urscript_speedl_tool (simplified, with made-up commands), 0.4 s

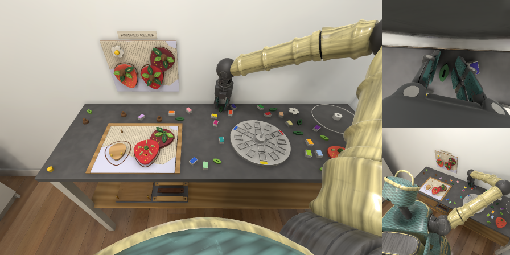R 161 588 739, 5 98 20, 97 0 -24, 37. Base. Head -22 46. Camera 611, 0 72 69, 100 0 0

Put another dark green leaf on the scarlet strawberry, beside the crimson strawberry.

speedl(in_tool([0.001, 0.000, 0.001, 0.00, 0.00, 0.00]), a=5)
rq_move(223)
set_base([0.000, 0.000, 0.000])
set_head([0.00, 0.00])
